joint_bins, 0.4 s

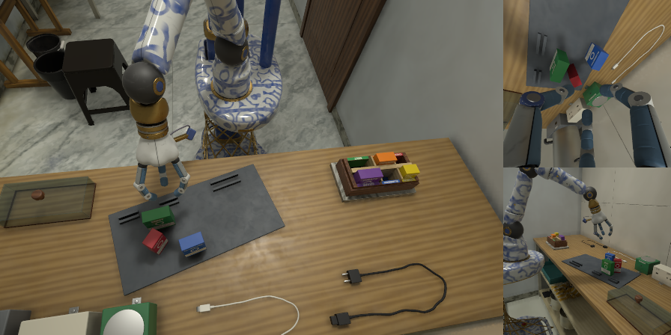R joints 37 15 11 102 10 40 -43, 546 -207 1023, 43 -4 -90, 89 17 42, 45, tips 0 -31 147, 26 15 146, -26 15 146. Torso joints 483. Base. Camera 837 -75 1610, -49 12 -87, 13 99 6

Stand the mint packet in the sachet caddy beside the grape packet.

104 149 96 118 103 128 137 82 128 128 128 128 128 128 128 128 128 128 128 128 128
